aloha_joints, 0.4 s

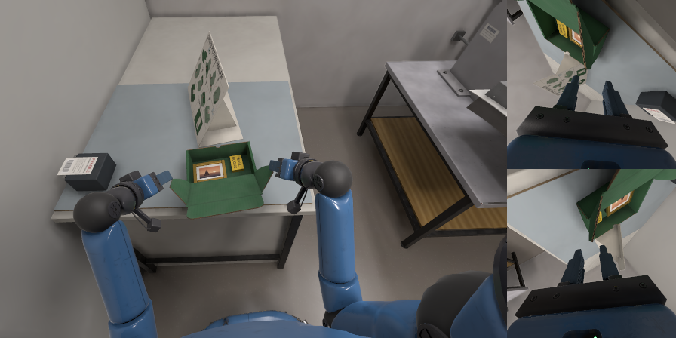R joints -3 0 139 15 -92 19, 507 -134 213, 69 30 -66, -2 92 40, 31. L joints 8 -3 139 19 -90 17, 505 203 208, 73 -23 -64, -9 90 -43, 45. Torso joints 726. Base. Camera 103 -9 763, 59 -7 -80, -12 -99 0
[0.146, -0.046, 2.433, 0.340, -1.566, 0.289, 0.48, -0.054, -0.002, 2.420, 0.268, -1.603, 0.327, 0.33, 0.726, 0.000, 0.000, 0.000]

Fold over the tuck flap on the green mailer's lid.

[0.368, 0.037, 2.299, 0.736, -1.745, -0.282, 0.47, 0.139, 0.058, 2.373, 0.677, -1.853, -0.270, 0.32, 0.726, 0.000, 0.000, 0.000]
